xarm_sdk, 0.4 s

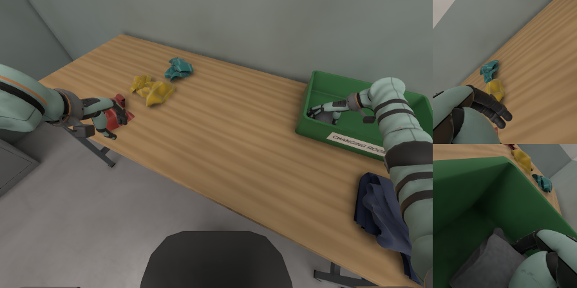R 598 -433 21, 0 0 -100, 50 87 0, 81, tips 13 -9 104, 17 86 105, 4 91 105. L 407 249 212, 0 0 -100, -99 17 0, 34, tips 13 -16 104, 18 -63 105, 3 -62 105. Base. Head 0 48. Camera 146 0 535, 55 0 -84, 0 -100 0
right.set_servo_cartesian([597.5, -433.0, 20.7, 180.0, 0.1, 150.2])
right.set_gripper_position(850)
right.move_thumb(12.7, -9.1, 103.6)
right.move_index(17.5, 85.7, 105.3)
right.move_middle(3.5, 90.7, 105.0)
left.set_servo_cartesian([406.9, 248.5, 212.4, -179.9, 0.1, -99.6])
left.set_gripper_position(359)
left.move_thumb(12.6, -16.0, 104.2)
left.move_index(17.6, -62.9, 105.4)
left.move_middle(3.4, -62.4, 105.4)
base.move(0.0, 0.0, 0.0)
head.move(0.0, 48.1)

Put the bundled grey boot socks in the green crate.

right.set_servo_cartesian([599.0, -431.4, 19.9, 180.0, 0.1, 150.2])
right.move_thumb(12.7, -10.5, 103.2)
right.move_index(17.6, 89.3, 103.7)
right.move_middle(3.5, 90.5, 104.8)
left.set_servo_cartesian([406.9, 248.6, 212.4, -179.9, 0.1, -99.6])
left.move_thumb(12.5, -16.1, 104.2)
left.move_index(17.6, -63.1, 105.1)
left.move_middle(3.5, -63.3, 105.6)
base.move(0.0, -0.1, 0.0)
head.move(-0.1, 48.1)
